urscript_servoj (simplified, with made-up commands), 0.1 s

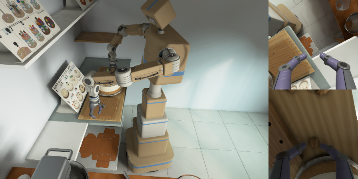R joints 74 51 -123 81 -43 -4 -19, 335 -438 882, 0 0 -100, -77 64 0, 37, tips 0 -27 146, 0 26 147. L joints 83 14 -97 42 -78 1 -13, 500 257 1021, 1 0 -100, 66 75 1, 34, tips 0 26 146, 0 -26 147. Torso joints 694. Base. Camera 404 1095 1893, -15 -77 -62, -98 17 3
right: servoj([1.2839, 0.8955, -2.1520, 1.4092, -0.7494, -0.0650, -0.3350])
right: rq_move(181)
right: set_thumb([0.000, -0.027, 0.146])
right: set_index([0.000, 0.026, 0.147])
left: servoj([1.4412, 0.2439, -1.6945, 0.7313, -1.3620, 0.0253, -0.2255])
left: rq_move(185)
left: set_thumb([0.000, 0.026, 0.146])
left: set_index([0.000, -0.026, 0.147])
set_torso([0.694])
set_base([0.000, 0.000, 0.0000])

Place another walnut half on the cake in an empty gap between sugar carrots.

right: servoj([1.2714, 0.8902, -2.1501, 1.4022, -0.7363, -0.0671, -0.3355])
right: rq_move(194)
right: set_thumb([0.000, -0.025, 0.146])
right: set_index([0.000, 0.023, 0.146])
left: set_thumb([0.000, 0.025, 0.146])
